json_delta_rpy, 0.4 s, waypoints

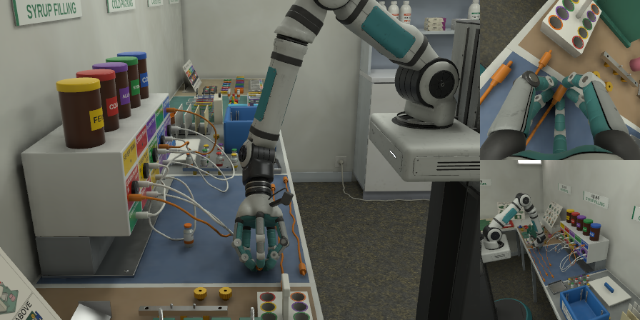R 477 295 831, -1 69 -72, 95 -21 -21, 24, tips 0 -21 145, 19 -6 145, 11 16 145, -12 17 145, -18 -6 145. Base. Camera 496 1192 1375, 2 -94 -33, -100 -2 -2

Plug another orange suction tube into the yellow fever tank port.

{"arm": {"position": {"x": 0.4, "y": -6.9, "z": 4.0}, "rotation": {"roll": 17.1, "pitch": 0.3, "yaw": 0.0}, "grip": 0.14, "thumb": {"thumb_x": 0.0, "thumb_y": 1.1, "thumb_z": 0.0}, "index": {"index_x": -1.2, "index_y": 0.9, "index_z": 0.2}, "middle": {"middle_x": -0.9, "middle_y": -0.9, "middle_z": 0.0}, "ring": {"ring_x": 1.0, "ring_y": -2.0, "ring_z": 0.0}, "little": {"little_x": 0.9, "little_y": 0.8, "little_z": 0.0}}, "base": {"forward": 0.1, "left": 0.0, "turn_left": 0.0}}
